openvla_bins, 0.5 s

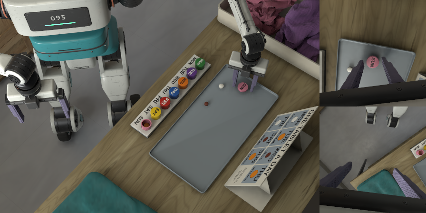R -350 28 1457, 3 48 88, 99 -11 3, 128. L 312 -79 1784, 3 48 88, 94 28 -19, 56. Base. Camera 1562, -3 -48 -88

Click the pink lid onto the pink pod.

128 128 128 128 128 128 255 128 128 130 128 128 128 31 128 128 128
